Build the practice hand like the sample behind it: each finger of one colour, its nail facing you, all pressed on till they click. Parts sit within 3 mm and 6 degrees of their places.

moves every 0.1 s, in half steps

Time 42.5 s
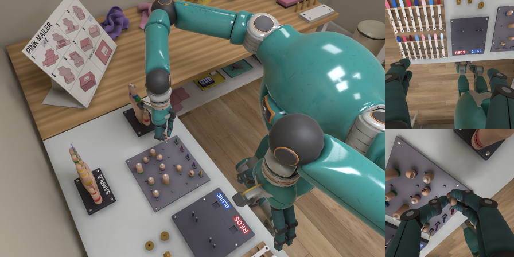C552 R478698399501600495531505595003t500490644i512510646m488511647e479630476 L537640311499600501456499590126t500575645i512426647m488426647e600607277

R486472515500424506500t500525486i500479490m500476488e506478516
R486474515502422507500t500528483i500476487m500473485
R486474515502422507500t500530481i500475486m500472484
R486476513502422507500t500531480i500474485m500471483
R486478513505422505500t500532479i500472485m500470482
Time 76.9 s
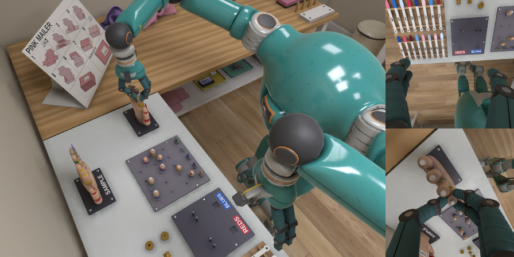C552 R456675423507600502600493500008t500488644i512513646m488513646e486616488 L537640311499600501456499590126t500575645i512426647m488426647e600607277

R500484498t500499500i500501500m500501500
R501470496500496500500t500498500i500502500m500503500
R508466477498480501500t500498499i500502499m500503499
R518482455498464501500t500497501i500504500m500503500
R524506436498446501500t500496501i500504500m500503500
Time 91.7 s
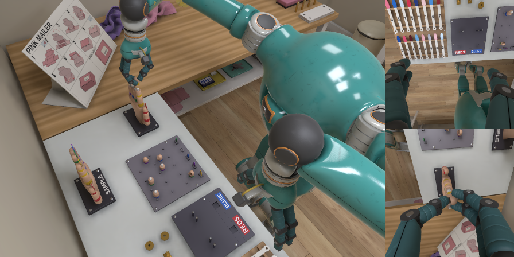C552 R458657424489599493415487448002t500491643i512511646m488509645e489615495 L537640311499600501456499590126t500575645i512426647m488426647e600607277

Rt500530481i500469482
hold
hold
R500504498500504500500
R501508496500506502500
R503508497501508504500e502494500
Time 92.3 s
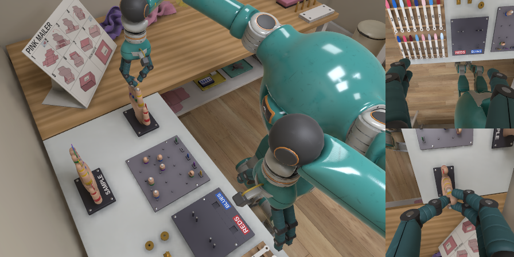C552 R458658424488599494414487450002t500491643i512511646m488509645e490616496 L537640311499600501456499590126t500575645i512426647m488426647e600607277

R504508499500510506500
R502510499499508504500
R500516500
R500514500500502500500
R500510500
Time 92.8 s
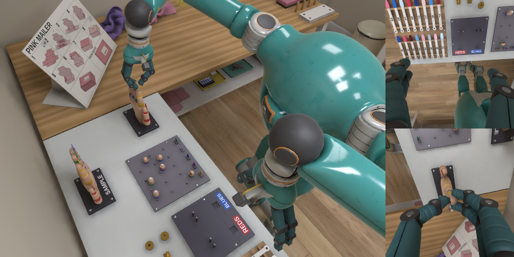C552 R458661423485599494412484455002t500491643i512511646m488509645e490615496 L537640311499600501456499590126t500575645i512426647m488426647e600607277

R500510500
R500510500
R500506500
Ri500469481m500475486
hold
hold
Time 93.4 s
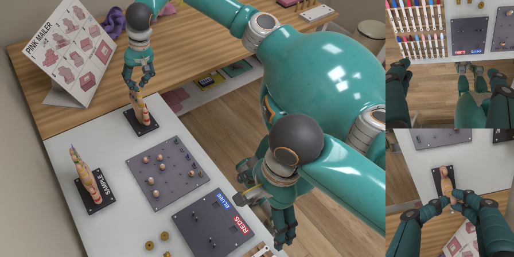C552 R458663424485599495412484455002t500490643i512511646m488509645e490616497 L537640311499600501456499590126t500575645i512426647m488426647e600607277

R500510500
R500520500
R500524500
R500532500
R500532500t500532478i500472485m500474486
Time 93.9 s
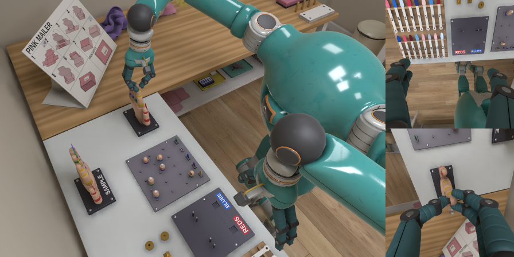C552 R458664424484598494412483456002t500490643i512511646m488508645e490616497 L537640311499600501456499590126t500575645i512426647m488426647e600607277

hold
R500520498
R500510498
R500502498
R500498498
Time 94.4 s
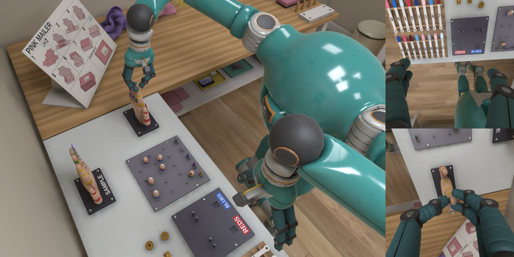C552 R458664424484599494412484456002t500491643i512511646m488509645e490616497 L537640311499600501456499590126t500575645i512426647m488426647e600607277

R500498498
hold
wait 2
Rt500517491i500484493m500486493
Rt500501500i500499500m500499500
R500486498t500499500i500501500m500501500
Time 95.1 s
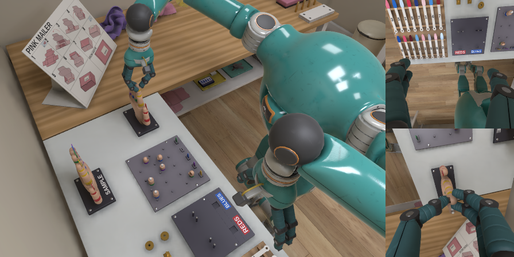C552 R458664424485599495412484456004t500490644i512512647m488509646e490616497 L537640311499600501456499590126t500575645i512426647m488426647e600607277

R501472496500502500500t500498500i500503500m500503500
R503462480498508500500t500497499i500503499m500503499
R508470461499516498500t500498500i500504500m500504500
R510498436499526496500t500496501m500505501e473496444
R512522419499534496500t500496501m500504501e468502430
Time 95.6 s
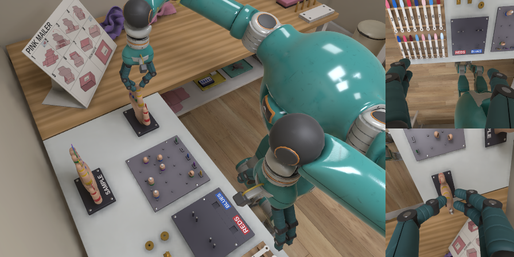C552 R460658415487599495407486466012t500486644i512517647m488514646e486615489 L537640311499600501456499590126t500575645i512426647m488426647e600607277

R516540413498542493500t500496502m500503501e468508422
R516550413496546493500t500497501i500501500m500502500e472514423
R515556417498550493500t500498501
R515558417498554493500m500501500
R514558419497554495500
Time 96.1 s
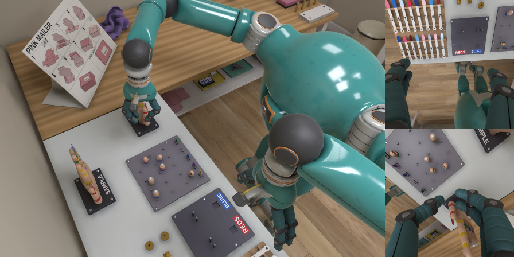C552 R464671392493600498401493510018t500482645i512518647m488517646e479619467 L537640311499600501456499590126t500575645i512426647m488426647e600607277

R514562421497554495500
R513564425498554493500
R515566425500550494500
R512564429501544496500
R513564433500538498500
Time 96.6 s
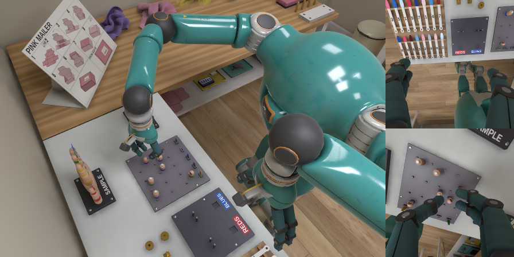C552 R468688371498600500416499555019t500482645i512518647m488517646e477628445 L537640311499600501456499590126t500575645i512426647m488426647e600607277

R510558445499530498500e508526444
R508548461499522498500
R503536478500512500500
R502528490500506500500
R501514496
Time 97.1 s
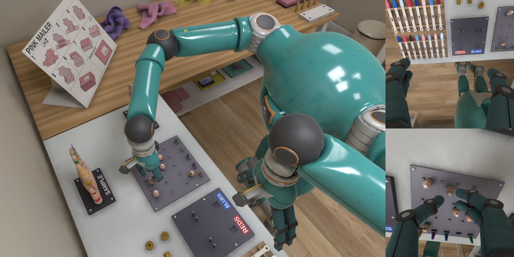C552 R470700361500600501428500569019t500482645i512518647m488517646e479634434 L537640311499600501456499590126t500575645i512426647m488426647e600607277

hold
hold
hold
R500514500
R500528498498498501500
R500530498
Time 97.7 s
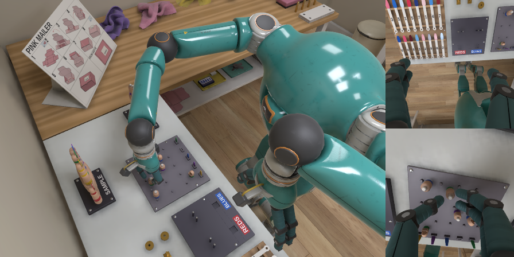C552 R470704361500600500428500569019t500482645i512518647m488517646e479636434 L537640311499600501456499590126t500575645i512426647m488426647e600607277

R500524500
R500514500
hold
hold
Rt500504500i500496500m500496500
Rt500505500i500495500
